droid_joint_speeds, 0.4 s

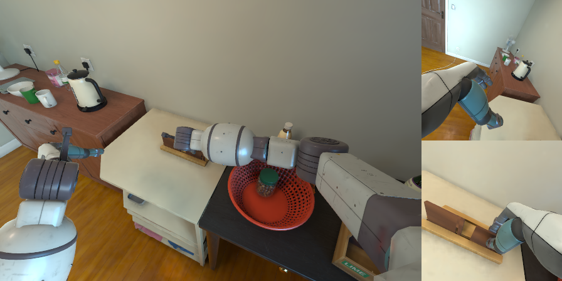R joints 69 27 -81 83 19 -82 106, 800 -103 828, 15 4 -99, 76 -65 9, 0, tips 22 46 153, 31 66 155, 6 67 154. L joints 20 23 -8 131 -9 -85 100, 657 284 1071, 72 -29 -63, -37 -93 0, 91, tips 21 -2 153, 30 -113 155, 5 -113 154. Torso joints 546. Base. Head -14 44. Camera 138 -20 1529, 70 -17 -69, -24 -97 0

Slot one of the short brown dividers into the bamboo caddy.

[0.09, 0.04, 0.01, 0.12, 0.08, -0.11, -0.03, 1.00, 0.000, 0.000, 0.000, 0.000, 0.000, 0.000, 0.000, 0.000, 0.000, 0.00, 0.00, 0.00, 0.00, 0.00, 0.00, 0.00, 0.24, 0.000, 0.000, 0.000, 0.000, 0.000, 0.000, 0.000, 0.000, 0.000, 0.000, 0.000, 0.000, 0.000, 0.00, 0.00]
